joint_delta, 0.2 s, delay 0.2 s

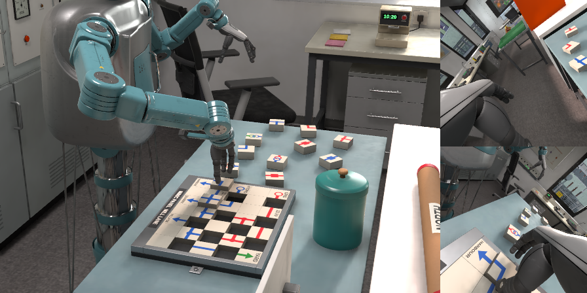R joints 69 72 -85 99 116 -55 -68, 399 -310 65, 0 0 -100, 17 99 0, 54, tips 15 11 124, 21 80 125, 4 80 126. L joints -1 50 27 135 47 -101 31, 361 421 182, 0 0 -100, -97 -26 0, 96, tips 15 12 123, 21 -106 124, 4 -106 125. Torso joints 434. Base. Camera 579 -1830 789, -11 91 -39, 99 12 1

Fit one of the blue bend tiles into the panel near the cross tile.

R498498500496502500496486t500510500i500492500m501491500 L500500499500500500500500 B500500500
